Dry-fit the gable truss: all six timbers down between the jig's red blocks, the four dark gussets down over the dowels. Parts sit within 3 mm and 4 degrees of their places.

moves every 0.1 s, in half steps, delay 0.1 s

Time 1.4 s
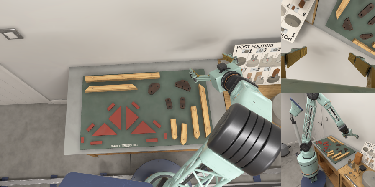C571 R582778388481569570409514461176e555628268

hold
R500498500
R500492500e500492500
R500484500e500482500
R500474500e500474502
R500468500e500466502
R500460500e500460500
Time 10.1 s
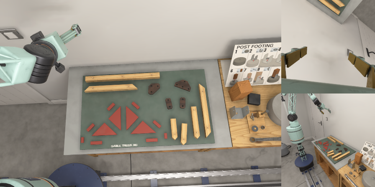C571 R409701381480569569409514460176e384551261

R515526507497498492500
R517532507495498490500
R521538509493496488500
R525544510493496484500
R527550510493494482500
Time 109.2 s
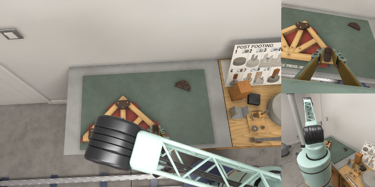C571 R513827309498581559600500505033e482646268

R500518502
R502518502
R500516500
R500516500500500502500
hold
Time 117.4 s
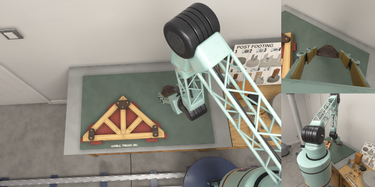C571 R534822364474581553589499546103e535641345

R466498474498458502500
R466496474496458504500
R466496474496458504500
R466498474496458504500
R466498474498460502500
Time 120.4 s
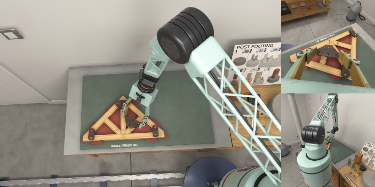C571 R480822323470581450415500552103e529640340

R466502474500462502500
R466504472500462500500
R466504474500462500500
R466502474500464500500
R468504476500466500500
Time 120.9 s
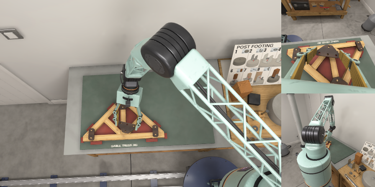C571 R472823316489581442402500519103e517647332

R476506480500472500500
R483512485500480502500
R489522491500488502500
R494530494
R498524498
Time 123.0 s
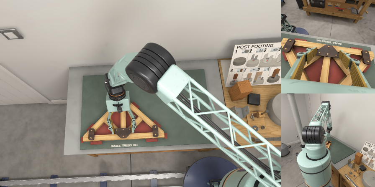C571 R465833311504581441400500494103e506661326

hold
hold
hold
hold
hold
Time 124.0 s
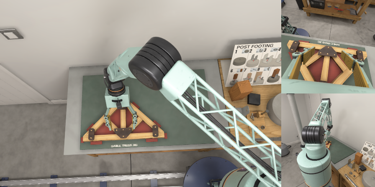C571 R465821315503581442400500494120e509653326

R498396530
R498418524
R499444516
R499474508
R498492502
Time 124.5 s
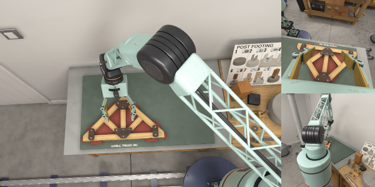C571 R465800321503582442400500494120e516636324

hold
hold
hold
hold
hold
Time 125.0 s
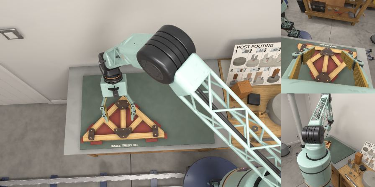C571 R465799321504581441400500494120e516637324

hold
hold
hold
hold
hold
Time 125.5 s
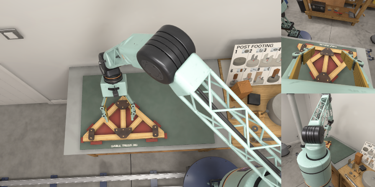C571 R465799321504581441400500494120e516637324

done
